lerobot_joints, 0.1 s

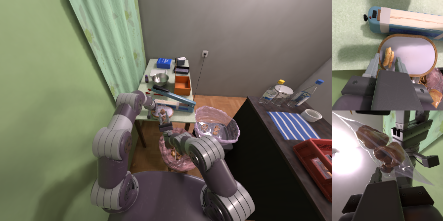R joints -33 62 67 30 7 -115 161, 516 73 911, 64 28 72, -21 96 -18, 39. L joints -2 40 33 64 9 15 -17, 640 165 804, 47 -5 -88, -17 -98 -3, 46. Torso joints 622. Base. Head 5 48. Camera 22 8 1497, 66 6 -74, 9 -100 0
{"right_j1.pos": -32.7, "right_j2.pos": 62.0, "right_j3.pos": 67.0, "right_j4.pos": 30.4, "right_j5.pos": 7.1, "right_j6.pos": -115.3, "right_j7.pos": 161.3, "right_grip.pos": 41, "left_j1.pos": -1.6, "left_j2.pos": 40.2, "left_j3.pos": 33.4, "left_j4.pos": 63.9, "left_j5.pos": 8.7, "left_j6.pos": 14.6, "left_j7.pos": -16.8, "left_grip.pos": 49, "t1.pos": 622.5, "forward.pos": 0.0, "left.pos": 0.0, "turn_left.pos": 0.0, "pan.pos": 5.0, "tilt.pos": 48.0}

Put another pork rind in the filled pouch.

{"right_j1.pos": -32.7, "right_j2.pos": 62.0, "right_j3.pos": 67.0, "right_j4.pos": 30.3, "right_j5.pos": 7.0, "right_j6.pos": -115.3, "right_j7.pos": 161.3, "right_grip.pos": 40, "left_j1.pos": -1.7, "left_j2.pos": 43.0, "left_j3.pos": 32.9, "left_j4.pos": 61.7, "left_j5.pos": 8.9, "left_j6.pos": 14.1, "left_j7.pos": -16.9, "left_grip.pos": 49, "t1.pos": 622.5, "forward.pos": 0.0, "left.pos": 0.0, "turn_left.pos": 0.0, "pan.pos": 4.9, "tilt.pos": 48.0}
